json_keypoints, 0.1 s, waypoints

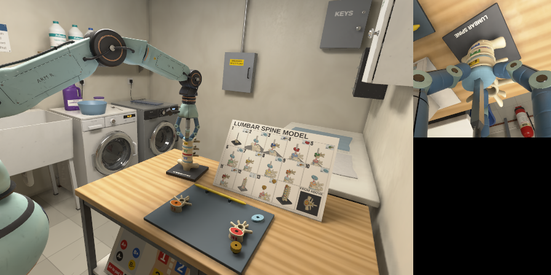R 603 -249 1021, -2 1 -100, 88 47 -1, 31, tips 0 -24 146, 21 11 146, -21 11 146. Base. Camera -236 -671 1314, 89 35 -30, 38 -92 6
{"arm": {"points": [604.9, -250.4, 1141.1, 580.4, -261.2, 1021.3, 625.4, -237.1, 1020.9], "thumb": [0.0, -23.7, 145.7], "index": [20.5, 11.2, 146.0], "middle": [-20.7, 11.1, 145.8]}, "base": [0.0, 0.0, 0.000]}

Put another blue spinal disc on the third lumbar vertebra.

{"arm": {"points": [603.6, -249.6, 1140.7, 587.1, -257.6, 1020.8, 619.0, -240.6, 1020.7], "thumb": [0.0, -22.2, 145.2], "index": [18.0, 10.2, 145.0], "middle": [-18.2, 9.6, 144.9]}, "base": [-0.7, -0.5, 0.000]}
